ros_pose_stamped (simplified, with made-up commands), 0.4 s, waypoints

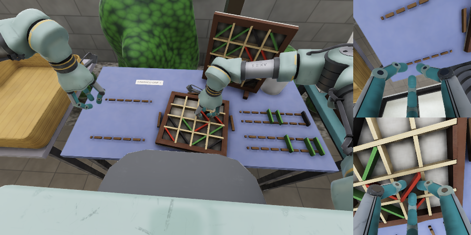R 484 -93 39, 3 5 -100, 61 -79 -3, 23, tips 0 -22 147, 16 10 146, -15 9 146. L 414 328 175, 0 0 -100, 21 -98 0, 21, tips 0 18 147, 17 -9 147, -16 -9 147. Base. Camera 96 6 598, 54 4 -84, 7 -100 0
right_pose: {position: {x: 0.4844, y: -0.0930, z: 0.0386}, orientation: {x: -0.946, y: -0.322, z: -0.021, w: 0.021}}
right_gripper: {position: 0.0226}
right_thumb: {thumb_x: 0.0000, thumb_y: -0.0216, thumb_z: 0.1465}
right_index: {index_x: 0.0159, index_y: 0.0099, index_z: 0.1461}
right_middle: {middle_x: -0.0148, middle_y: 0.0093, middle_z: 0.1457}
left_pose: {position: {x: 0.4140, y: 0.3280, z: 0.1755}, orientation: {x: 0.994, y: 0.105, z: -0.002, w: 0.002}}
left_gripper: {position: 0.0209}
left_thumb: {thumb_x: 0.0000, thumb_y: 0.0181, thumb_z: 0.1470}
left_index: {index_x: 0.0167, index_y: -0.0092, index_z: 0.1472}
left_middle: {middle_x: -0.0158, middle_y: -0.0091, middle_z: 0.1465}
base: {forward: 0.0000, left: 0.0000, turn_left: 0.000}

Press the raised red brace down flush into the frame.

right_pose: {position: {x: 0.4858, y: -0.0943, z: 0.0464}, orientation: {x: -0.946, y: -0.323, z: -0.019, w: 0.017}}
right_gripper: {position: 0.0244}
right_thumb: {thumb_x: 0.0000, thumb_y: -0.0205, thumb_z: 0.1465}
right_index: {index_x: 0.0170, index_y: 0.0098, index_z: 0.1461}
right_middle: {middle_x: -0.0164, middle_y: 0.0099, middle_z: 0.1462}
left_pose: {position: {x: 0.4143, y: 0.3283, z: 0.1752}, orientation: {x: 0.994, y: 0.105, z: -0.002, w: 0.001}}
left_gripper: {position: 0.0205}
left_index: {index_x: 0.0163, index_y: -0.0091, index_z: 0.1470}
left_middle: {middle_x: -0.0161, middle_y: -0.0091, middle_z: 0.1466}
base: {forward: 0.0001, left: -0.0004, turn_left: 0.001}
